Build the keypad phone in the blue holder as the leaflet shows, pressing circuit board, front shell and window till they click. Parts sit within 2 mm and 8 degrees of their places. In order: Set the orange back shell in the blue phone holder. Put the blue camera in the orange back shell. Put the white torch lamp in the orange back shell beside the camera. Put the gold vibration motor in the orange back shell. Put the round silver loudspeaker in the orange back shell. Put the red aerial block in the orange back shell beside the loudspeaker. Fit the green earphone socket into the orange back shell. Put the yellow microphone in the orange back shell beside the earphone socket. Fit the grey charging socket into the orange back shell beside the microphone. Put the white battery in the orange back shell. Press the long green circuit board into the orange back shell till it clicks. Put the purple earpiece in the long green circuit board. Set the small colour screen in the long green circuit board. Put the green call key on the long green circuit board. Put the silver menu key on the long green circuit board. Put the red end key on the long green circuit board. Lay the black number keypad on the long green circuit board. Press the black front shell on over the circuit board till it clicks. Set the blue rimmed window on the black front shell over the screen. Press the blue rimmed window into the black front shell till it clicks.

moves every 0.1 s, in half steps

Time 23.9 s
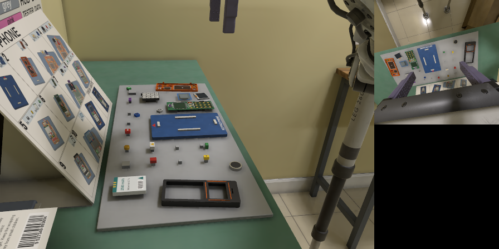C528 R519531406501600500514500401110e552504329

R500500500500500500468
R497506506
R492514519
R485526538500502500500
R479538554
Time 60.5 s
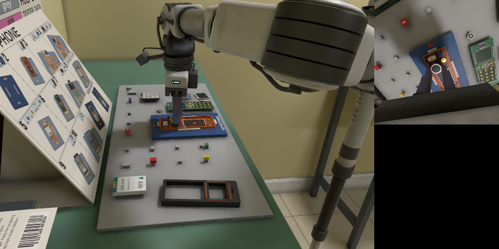C528 R498589416501600500506500600024e536521334

R500514500
R500514500
R500510500
R500506500
R500504500
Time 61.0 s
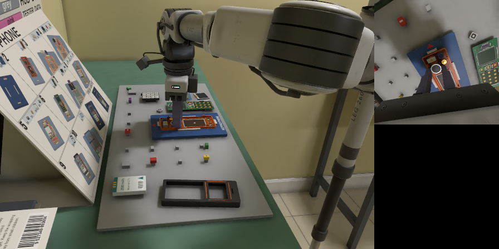C528 R498591416501600500506500600024e535522334

hold
hold
R500502500500500500504
hold
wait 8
R500492500
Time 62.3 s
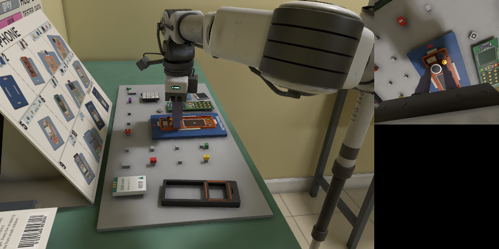C528 R498592416501600500506500600028e535522334

R500484498
R497474486500498500500
R495470472498496500500
R489472451498494500500
R486478435500490500493
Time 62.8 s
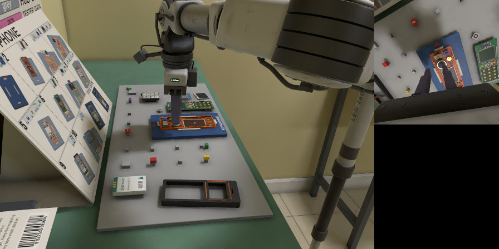C528 R497586410501600500503500600028e539520331

R480488418500488500500
R477496406500486500500
R477506402500486500500
R479516404500486502500
R482522419500488502500
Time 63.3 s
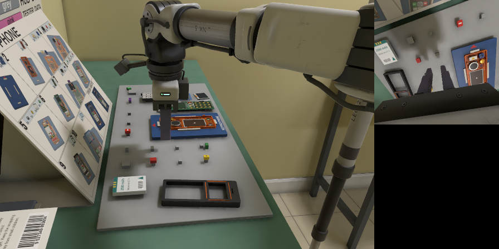C528 R492585388500600500492500600021e552521321

R486526439498490500500
R491520465498494500500
R496512480
hold
hold
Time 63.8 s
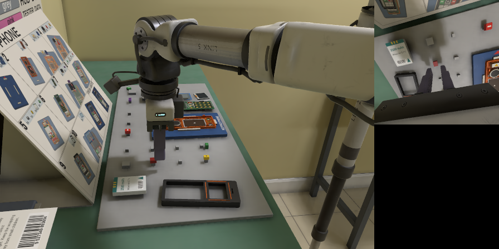C528 R490589378500600500487500599021e556523317

R498500500
hold
R500500500
hold
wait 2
R500508500
